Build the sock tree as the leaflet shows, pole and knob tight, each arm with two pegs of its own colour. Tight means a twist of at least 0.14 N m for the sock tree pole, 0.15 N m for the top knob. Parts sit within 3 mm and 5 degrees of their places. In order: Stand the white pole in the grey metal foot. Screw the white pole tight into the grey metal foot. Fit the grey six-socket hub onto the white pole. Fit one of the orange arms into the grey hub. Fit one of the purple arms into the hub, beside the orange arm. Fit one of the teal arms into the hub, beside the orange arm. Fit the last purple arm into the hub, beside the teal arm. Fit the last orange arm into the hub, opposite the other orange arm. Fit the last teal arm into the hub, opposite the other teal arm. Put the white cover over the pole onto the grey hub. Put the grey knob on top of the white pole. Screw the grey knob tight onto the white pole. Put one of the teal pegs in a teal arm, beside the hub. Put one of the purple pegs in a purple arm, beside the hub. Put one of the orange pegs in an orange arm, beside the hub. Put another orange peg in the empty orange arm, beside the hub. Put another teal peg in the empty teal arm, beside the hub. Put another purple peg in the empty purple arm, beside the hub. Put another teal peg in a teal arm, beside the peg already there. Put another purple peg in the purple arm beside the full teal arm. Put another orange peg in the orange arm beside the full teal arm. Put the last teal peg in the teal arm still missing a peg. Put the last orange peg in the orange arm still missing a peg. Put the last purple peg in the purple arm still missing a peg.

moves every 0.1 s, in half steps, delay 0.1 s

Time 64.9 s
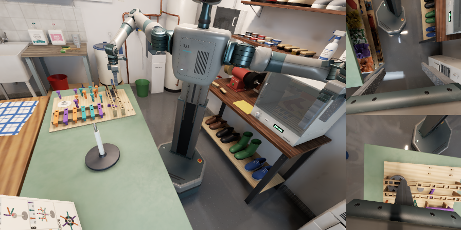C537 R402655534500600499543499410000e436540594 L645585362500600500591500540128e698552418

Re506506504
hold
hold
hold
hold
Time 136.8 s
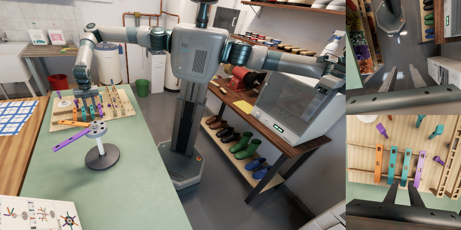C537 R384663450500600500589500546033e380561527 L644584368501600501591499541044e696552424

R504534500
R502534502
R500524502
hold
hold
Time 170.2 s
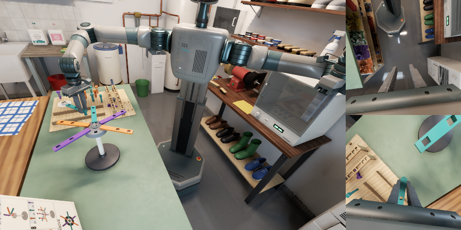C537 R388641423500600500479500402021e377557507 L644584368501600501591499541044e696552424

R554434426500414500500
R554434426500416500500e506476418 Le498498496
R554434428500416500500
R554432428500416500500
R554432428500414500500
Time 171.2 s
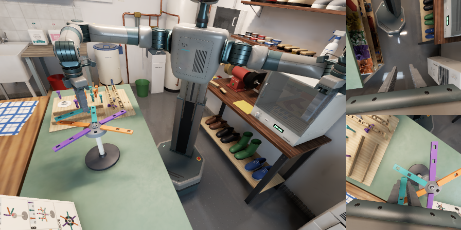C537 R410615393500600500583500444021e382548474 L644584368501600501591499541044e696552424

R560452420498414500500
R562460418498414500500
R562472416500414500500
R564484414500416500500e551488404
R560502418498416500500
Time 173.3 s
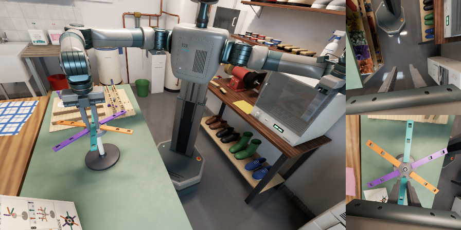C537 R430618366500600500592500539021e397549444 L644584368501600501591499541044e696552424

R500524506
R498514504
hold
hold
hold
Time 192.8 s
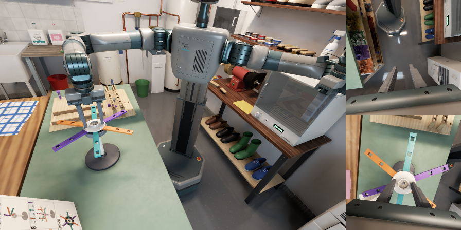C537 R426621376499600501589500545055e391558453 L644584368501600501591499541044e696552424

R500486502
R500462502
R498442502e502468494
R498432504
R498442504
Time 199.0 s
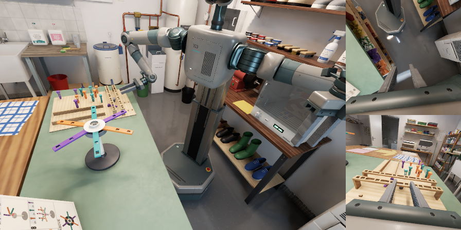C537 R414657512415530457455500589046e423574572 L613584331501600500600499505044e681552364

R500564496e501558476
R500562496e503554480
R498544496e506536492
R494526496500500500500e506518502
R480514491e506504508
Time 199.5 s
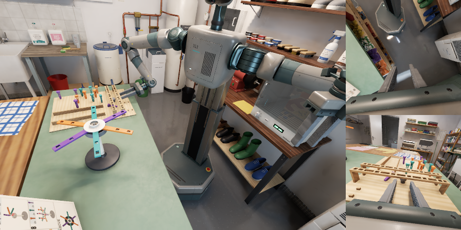C537 R413667511415530457455500589046e424583569 L612584331501600500600499505044e681552364

R461514481e504498508
R447518476e504498508
R439520472e502498506 L500498502
R441520472
R447518476
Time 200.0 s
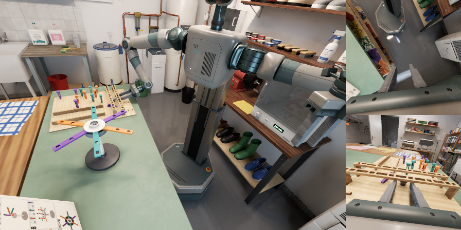C537 R404671506415529457455500589046e425583570 L612584331501600500600499505044e681552364

R463510483
R482504491
hold
R500500500500500500477
hold
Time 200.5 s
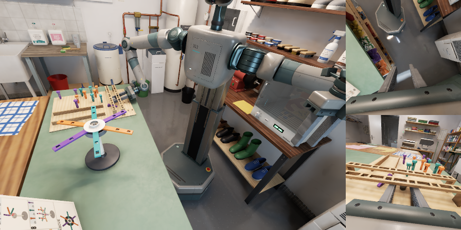C537 R399673504415530456454500589032e424583570 L612583331501600500600499505044e681552364

hold
R500498502
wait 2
R514496510500500500490
R531494517
R543494527
R547494531
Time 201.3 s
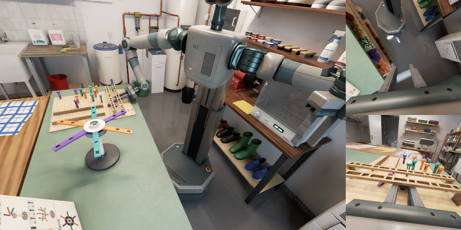C537 R402672505415530457455500589030e425584571 L612583331501600500600499505044e681552364

R545494535
R545496537e515506520
R543498537
R541500539
R535506537
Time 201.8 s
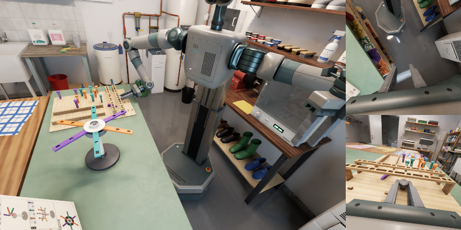C537 R411672512415530457455500589030e427585574 L612583331501600500600499505044e681552364

R527510533
R517508524
hold
R504502506
hold
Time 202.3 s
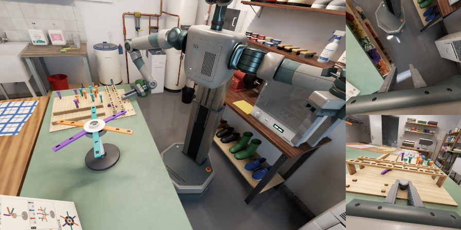C537 R415673516415529456454500589030e428586574 L612583331501600500600499505044e681552364

hold
R502502502500500498516
hold
R500500502500500500500
hold
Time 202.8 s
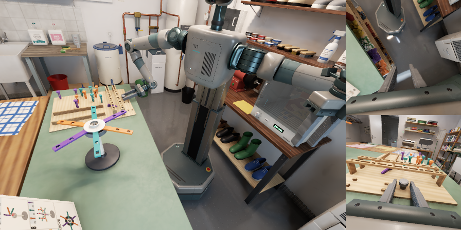C537 R415673517415530456454500589046e428586574 L612583331501600500600499505044e681552364

R500484502
R500458502
R500428502
R500406502
R474410517504504492500
R425434542511510476500
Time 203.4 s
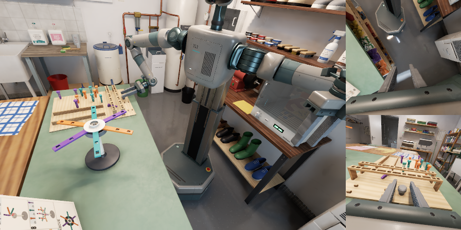C537 R415662517415530457455500589046e429575581 L612583331501600500600499505044e681552364

R380458568519518459500
R378474564521522451500
R401478543519522449500
R428478518515520450500
R452478499513520450500e522432515
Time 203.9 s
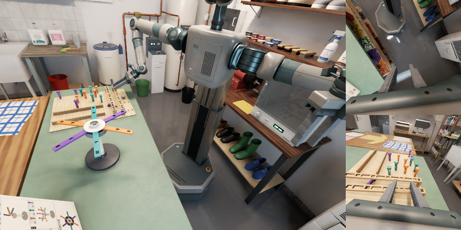C537 R393655527424560475468499595046e440547595 L612583331501600500600499505044e681552364

R476476487511520450500e506446498
R497478480511520450500e489456480
R519476475510522448500e483460476
R543474475510522446500e481462475
R563472474508524442500e479462469
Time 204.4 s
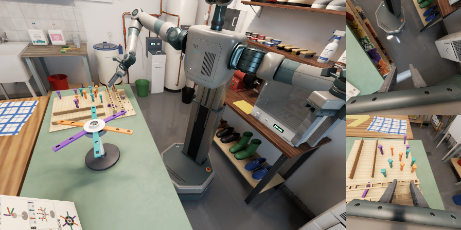C537 R390651524444582489480500598046e439537593 L612583331501600500600499505044e681552364

R595474473508526434500e479470471
R627478472506528426500
R633498476504528428500
R612532483500524436500
R574560492499518454500
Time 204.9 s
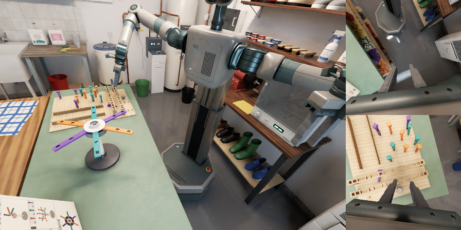C537 R410647518484599500499500600046e435535588 L612583331501600500600499505044e681552364

R538576499
R516566502
hold
hold
hold
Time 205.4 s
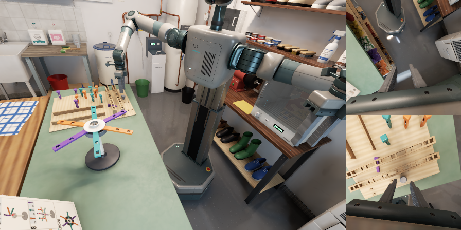C537 R417659518500600499505501600046e432544587 L612583331501600500600499505044e681552364

R502500502
hold
hold
hold
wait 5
R504516502
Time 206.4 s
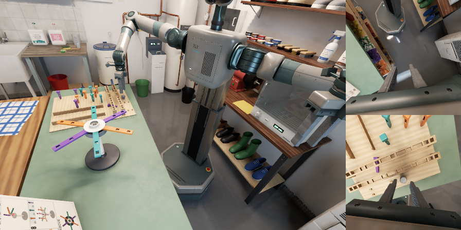C537 R417659518500600499505501600046e432544587 L612583331501600500600499505044e681552364

R504534502502500498500
R506550502
R504556502
R502554502
R502548502
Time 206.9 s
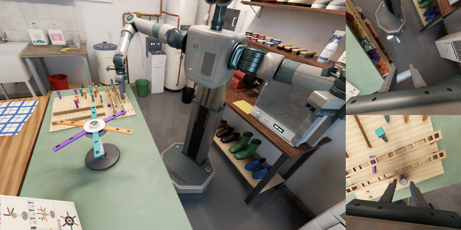C537 R417668518501600500505500600046e430551585 L612583331501600500600499505044e681552364

R500532502
hold
R502506500
R502500500500500502477
hold
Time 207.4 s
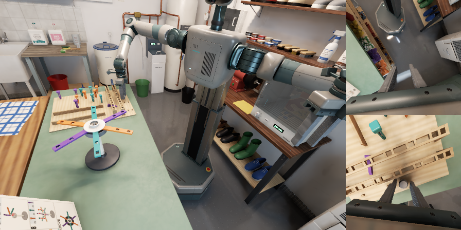C537 R417672518500600500505500600034e430555585 L612583331501600500600499505044e681552364

hold
hold
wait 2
R500470502500500500490
R500440502
R500402500
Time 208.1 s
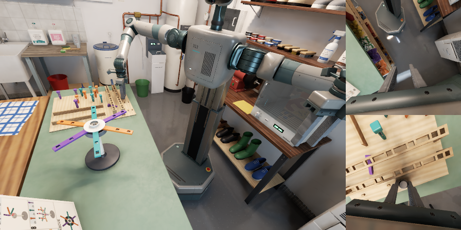C537 R417669518500600501505499600030e430552585 L612583331501600500600499505044e681552364

R502382490500496498500
R506390448500484498500
R509412398498470498500
R512434360500460498500
R513444342500456500500
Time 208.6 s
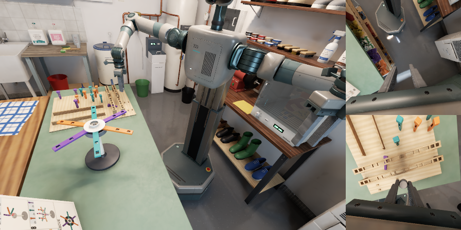C537 R418649505500600500492500600030e429553584 L613583331501600500600499505044e681552364

R513444336500456500500e442694380
R513444334500456500500
R513442332500454500500
R515442329500454500500
R515442329500454502500
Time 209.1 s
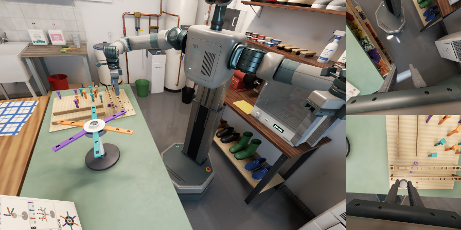C537 R420639472501600501462500593030e418586555 L612583331501600500600499505044e681552364

R515442331498456502500
R515442335498456502500e465496313
R515442339498456500500e463448331
R513442342498456500500e463404343
R513442340498456500500e472386351
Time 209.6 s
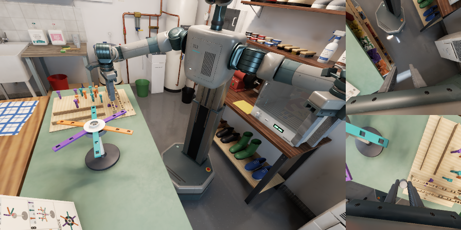C537 R423628439501600501436500577030e410585518 L612584331501600500600499505044e681552364

R513442338498456500500e486382348
R513442338496456500500e500382350
R511442336496456500500e516400349
R511442336496456500500
R511444338496456500500
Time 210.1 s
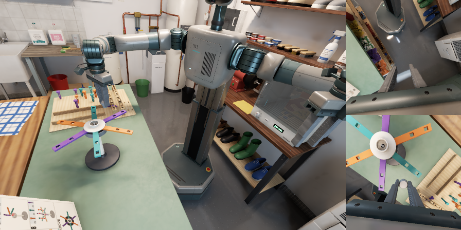C537 R425616405501600501415500553030e411564487 L613584331501600500600499505044e681552364

R512450346496458502500
R510470376496464502500
R507494412498472502500
R503508452
R501510480498492500500
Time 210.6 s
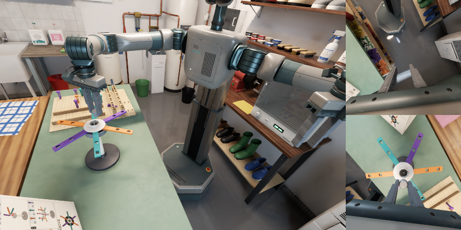C537 R427611381500600501405500532030e420558464 L613584331501600500600499505044e681552364

hold
hold
hold
hold
hold
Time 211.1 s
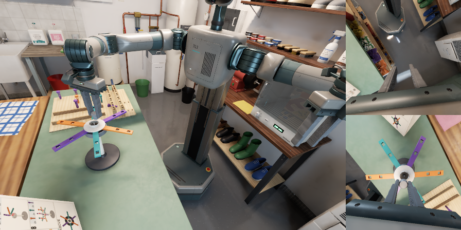C537 R427612380500600500405500531030e420559464 L613584331501600500600499505044e681552364

hold
hold
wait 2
R492502490
R487506478498500500500
R487512478
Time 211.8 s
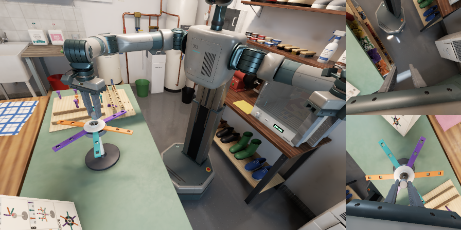C537 R427612379500600500405500531030e421559462 L613584331501600500600499505044e681552364

R492518486
R498520496
R500516502
R500510504
hold
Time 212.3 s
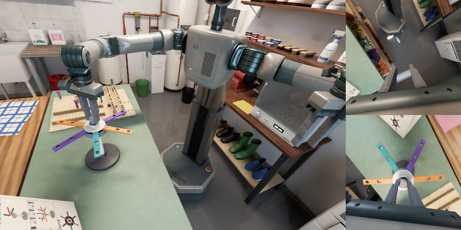C537 R426616377500600500405500531030e422560461 L613584331501600500600499505044e681552364

hold
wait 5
R498498506
hold
hold
hold
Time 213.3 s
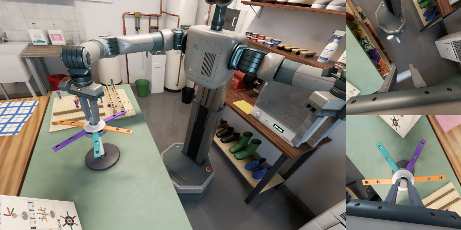C537 R426616377500600499405500531030e422561462 L613584331501600500600499505044e681552364

R498502504
R500506504
R500508504
hold
R498502504
hold
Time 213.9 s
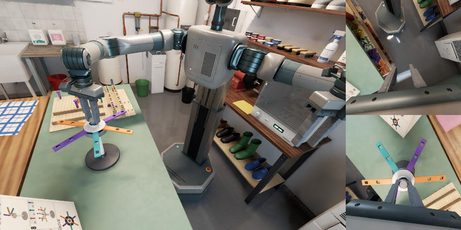C537 R426617376500600500405500531030e422561462 L613584331501600500600499505044e681552364

hold
R498500504500544500500
R498500504500588500500e504502494
R498500504500624500500
R498502504500638500500
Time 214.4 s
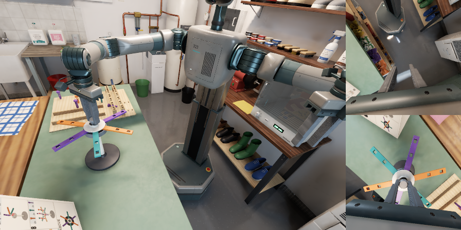C537 R426617376500600499422501562030e422562462 L613584331501600500600499505044e681552364

R498502504500642500500
R498502504500644500500
R498502506500644500500e504506492
R498502506502644500500
R498502506502644500500
